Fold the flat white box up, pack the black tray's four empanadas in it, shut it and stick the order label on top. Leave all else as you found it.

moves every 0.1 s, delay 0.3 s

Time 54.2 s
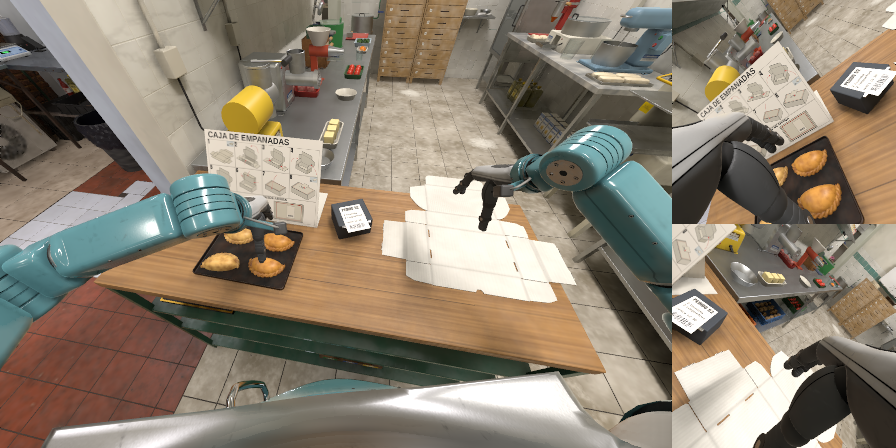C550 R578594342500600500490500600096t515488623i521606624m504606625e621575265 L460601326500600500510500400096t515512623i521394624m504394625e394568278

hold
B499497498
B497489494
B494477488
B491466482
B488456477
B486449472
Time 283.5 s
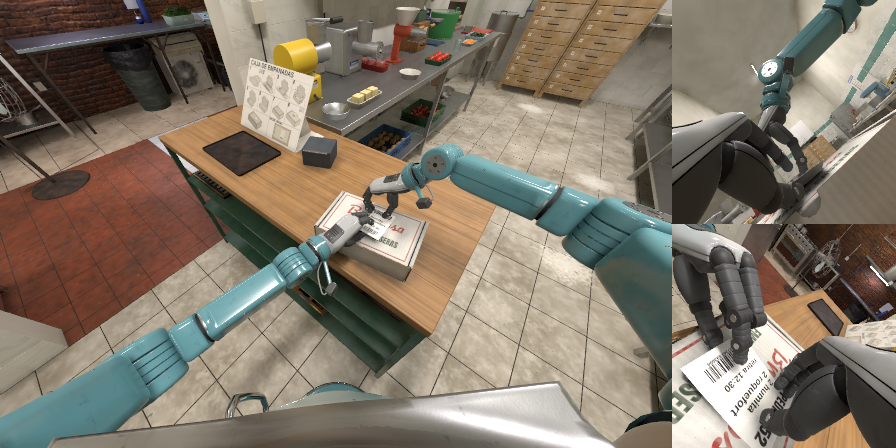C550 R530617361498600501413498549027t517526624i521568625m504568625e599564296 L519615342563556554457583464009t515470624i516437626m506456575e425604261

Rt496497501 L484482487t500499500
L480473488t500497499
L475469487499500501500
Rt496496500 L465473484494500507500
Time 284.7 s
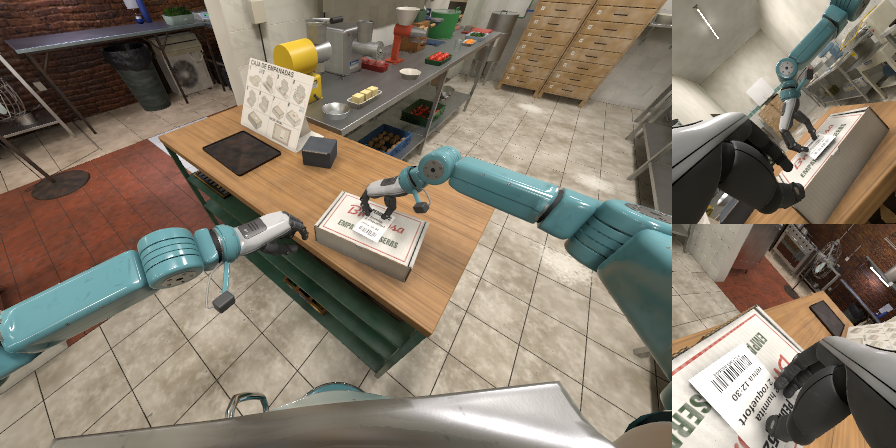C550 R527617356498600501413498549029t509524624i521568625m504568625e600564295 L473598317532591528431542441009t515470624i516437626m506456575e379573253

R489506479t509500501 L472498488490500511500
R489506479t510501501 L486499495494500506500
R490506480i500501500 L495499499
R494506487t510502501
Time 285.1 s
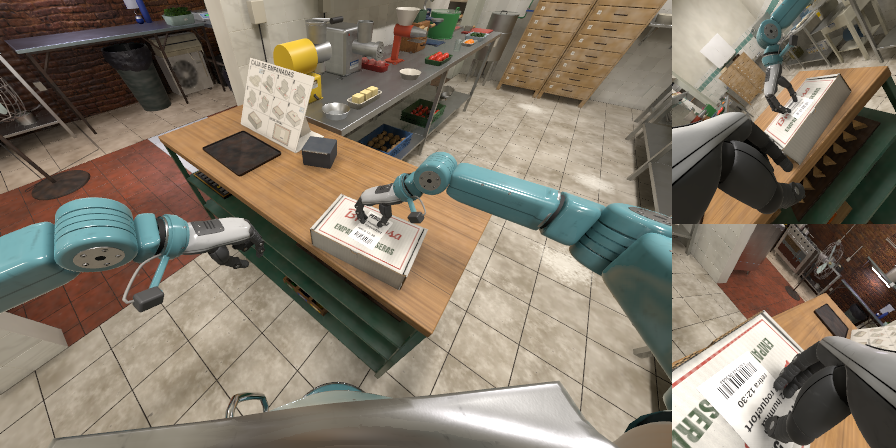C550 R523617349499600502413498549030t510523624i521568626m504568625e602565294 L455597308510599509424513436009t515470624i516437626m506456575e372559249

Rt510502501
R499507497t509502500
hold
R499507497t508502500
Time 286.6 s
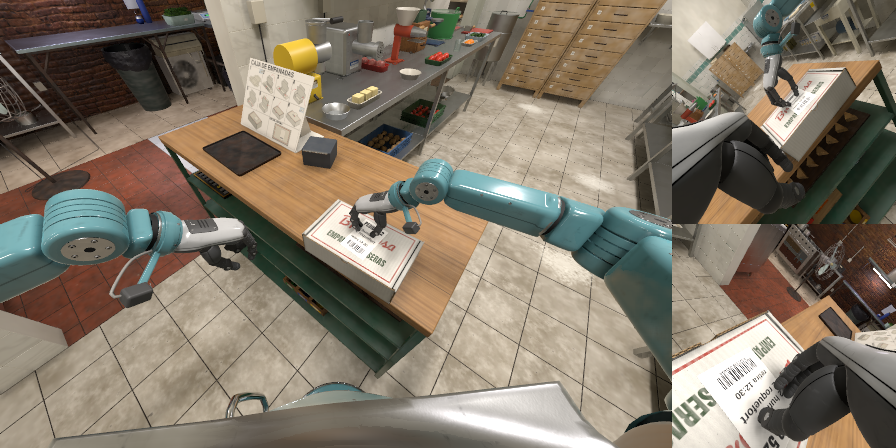C550 R520617344499600501413499549026t522527624i521568626m504568625e602565294 L453597308508599506424510436009t515470624i516437626m506456575e372559249

R507473485501500501500t493497501
R515477469501500503500
R522480455502501504500t497499500e537486469 L500500500
R525482448502501504500
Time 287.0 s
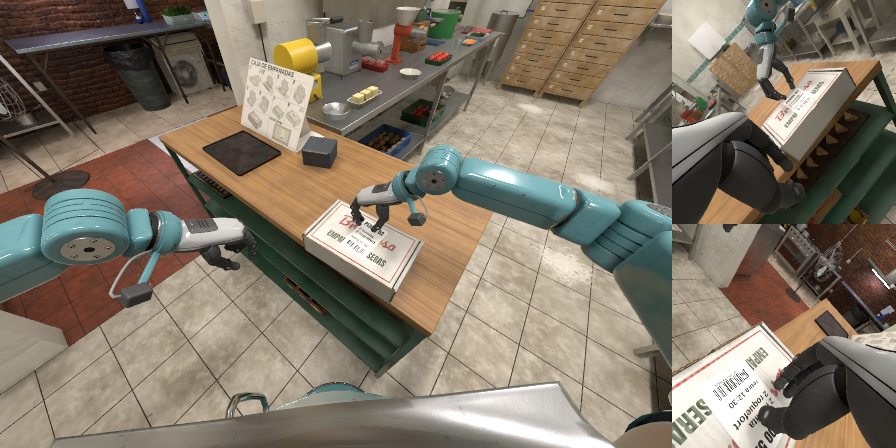C550 R521607340498600501413498549027t518526625i521569626m504568625e606561293 L453597308508599506424510436009t515470624i516437626m506456575e372559249

R522485451502500504500
R517489463
R510494478500500501500
R504498491
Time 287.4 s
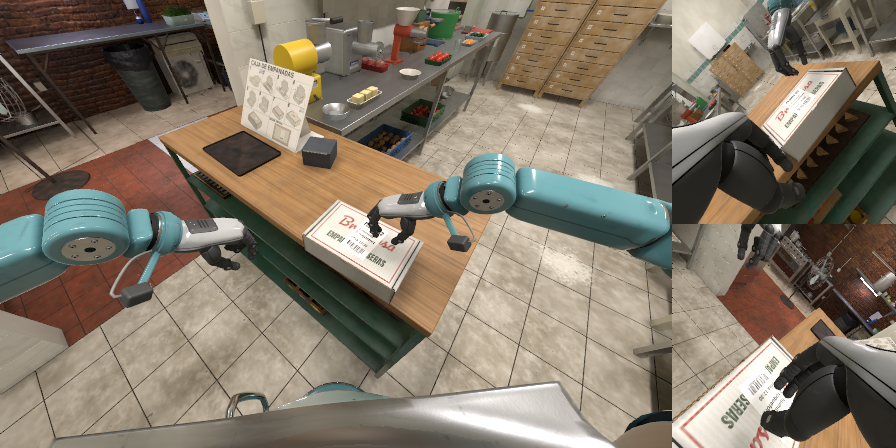C550 R530599321492600505414491549028t515525625i521569626m504568625e621555278 L453598308508599506424510436009t515470624i516437626m506456575e372559249

hold
hold
hold
R500500506 L509507500503499497500
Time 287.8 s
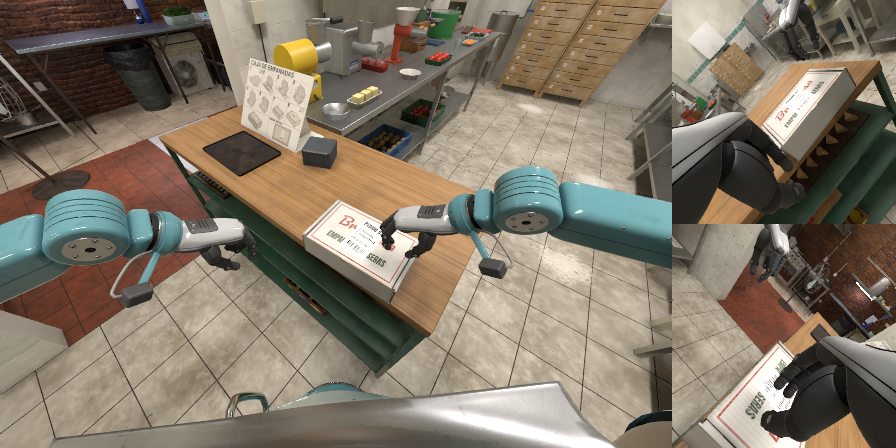C550 R533598315491599506414490550028t515525625i521569626m504568625e625553273 L453598308508599506424510436009t515470624i516437626m506456575e372559249

R499501512499502500500 L520515501507499493500
R498502519499503499500 L531523501511498488500
R498503525499504499500 L539529501513497485500
R498504530499505499500 L544532500514497484500
R498504533499505498500 L545533501515497484500
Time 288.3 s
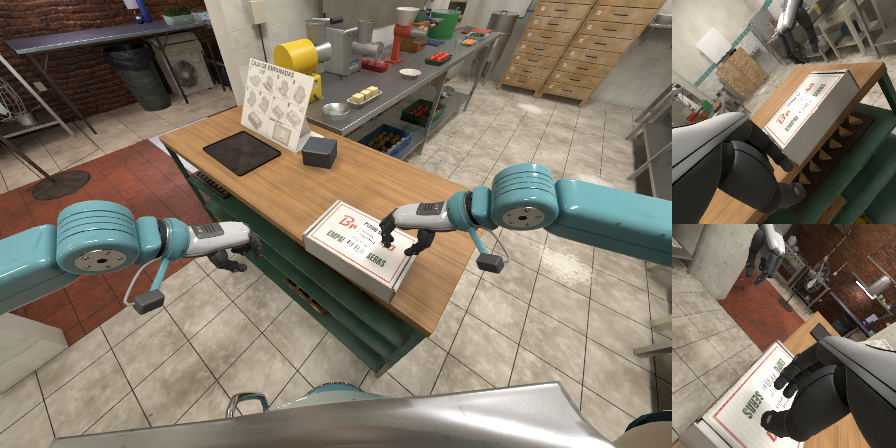C550 R533598318492600505415490551028t515525625i521569626m504568625e623554276 L459602309514598513426519436009t515470624i516437626m506456575e373565248

R497504535499505498500 L545533501516497484500
R497504535499506498500 L544533501515497484500
R497504534500506498500e484501518 L540531502514497485500
R498504533500505498500 L535529504512497488500
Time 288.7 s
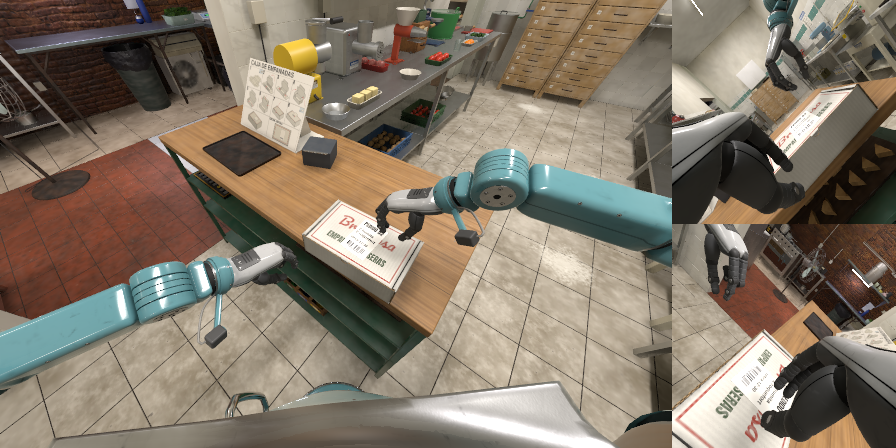C550 R532599331494600503418494557028t515525625i521569626m504568625e617557283 L478615310535588533436548440009t515470624i516437626m506456575e385588241

R498504532499505498500 L526524509507498493500
R498505530499505499500 L519518513
R500507524500504499500 L514512516
R502509517 L513508517
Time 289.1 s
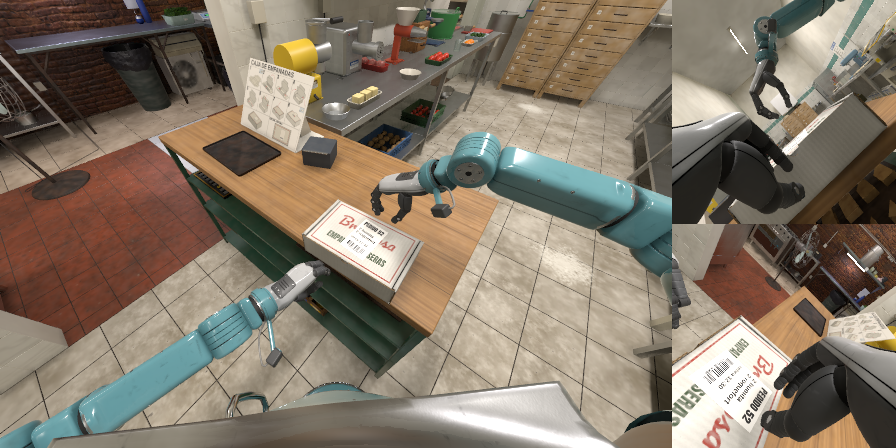C550 R531601346497600502423497563028t515525625i521569626m504568625e610557290 L495627312549572550450570449009t515470624i516437626m506456575e405606230

R504510511 L512504517
R505511509500501500500 L512501517
R506513508 L512500517i499497500
R506514507 L513500517
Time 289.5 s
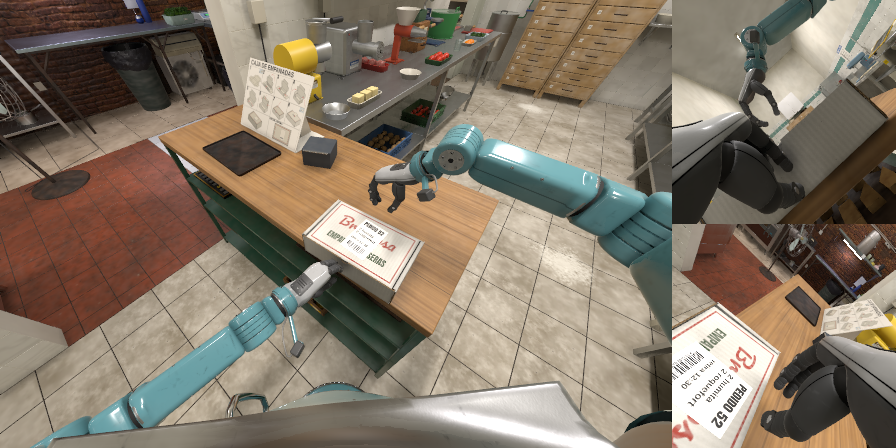C550 R531604355499600501425498567028t515525625i521569626m504568625e606559293 L501631319549571551451571449008t515470624i516438626m506456575e412608236

R506513506 L512500517i498495500
R505511505 L511500516i498494501
R503507504 L507500510i498493501
hold
